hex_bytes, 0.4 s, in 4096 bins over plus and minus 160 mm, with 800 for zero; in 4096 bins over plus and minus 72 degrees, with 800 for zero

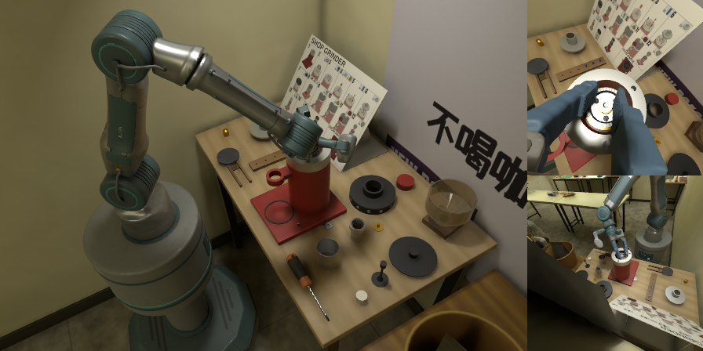R 59 748 802, 15 74 66, 95 7 -30, 28. Base. Camera 980, -7 73 68, 100 10 0

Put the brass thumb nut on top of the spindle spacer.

84880F7AF800800800BB6800800800
